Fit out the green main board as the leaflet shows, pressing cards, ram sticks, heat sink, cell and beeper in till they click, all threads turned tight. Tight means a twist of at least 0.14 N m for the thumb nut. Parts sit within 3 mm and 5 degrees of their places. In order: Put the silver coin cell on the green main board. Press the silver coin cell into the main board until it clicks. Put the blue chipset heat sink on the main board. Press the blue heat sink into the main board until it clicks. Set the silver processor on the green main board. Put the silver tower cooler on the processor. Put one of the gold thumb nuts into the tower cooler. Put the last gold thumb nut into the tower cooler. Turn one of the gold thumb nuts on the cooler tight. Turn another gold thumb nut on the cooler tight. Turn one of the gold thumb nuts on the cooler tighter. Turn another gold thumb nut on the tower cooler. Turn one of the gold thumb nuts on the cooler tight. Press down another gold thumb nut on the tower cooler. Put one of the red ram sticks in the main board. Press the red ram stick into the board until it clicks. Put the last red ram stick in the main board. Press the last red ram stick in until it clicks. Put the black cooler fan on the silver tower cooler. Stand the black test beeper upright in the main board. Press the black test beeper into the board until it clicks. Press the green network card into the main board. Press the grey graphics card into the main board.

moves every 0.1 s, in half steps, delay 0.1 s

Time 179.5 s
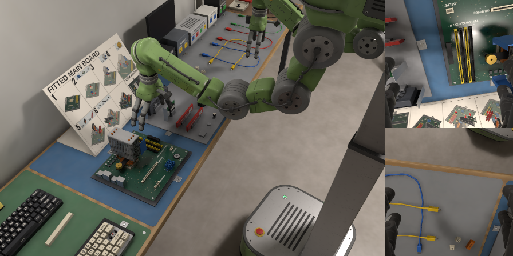C545 R566698575500600500466500406126t518426647i518574647m482574647r482426647e618661523 L463700467497600500438498421126t519574646i518426647m482426646r482574647e534666442

L535454408498492504500
L523460400496492503500
L508466395496492503500
L494472395496492503500
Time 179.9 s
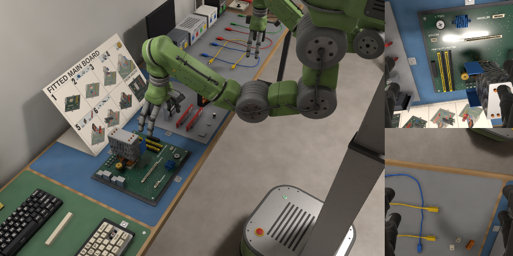C545 R566698575500600500466500406126t518426647i518574647m482574647r482426647e617661523 L469691448493600499443495418126t519574646i518426647m482426646r482574647e542661433

L478480397496492505500
L467488398496492505500
L453498404497492507500
L442508413497490507500
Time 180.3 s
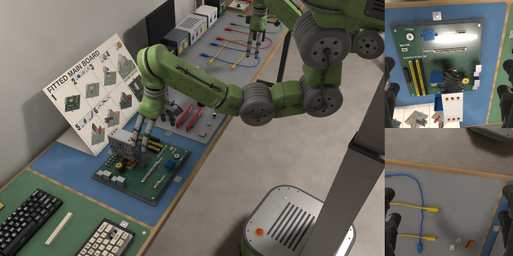C545 R566698575500600500466500406126t518426647i518574647m482574647r482426647e617661523 L462688423489599496448491415126t519574646i518426647m482426646r482574647e538660427

L432520423497490507500
L425532435497492507500
L419542450497492507500
L414550466497492507500
